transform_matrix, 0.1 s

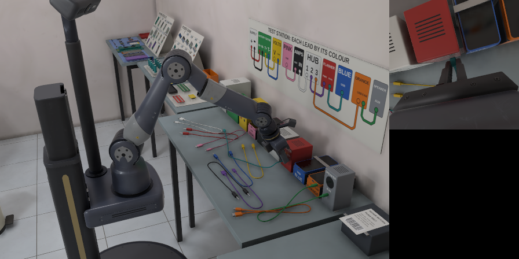R 613 -178 858, 44 1 -90, 2 -100 0, 13. Base. Camera -88 -1303 1638, 27 85 -45, 95 -32 -4
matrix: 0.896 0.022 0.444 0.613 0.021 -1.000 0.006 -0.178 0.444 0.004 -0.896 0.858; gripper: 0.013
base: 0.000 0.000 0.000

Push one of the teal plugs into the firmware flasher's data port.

matrix: 0.901 0.021 0.432 0.624 0.020 -1.000 0.007 -0.178 0.432 0.003 -0.902 0.860; gripper: 0.000
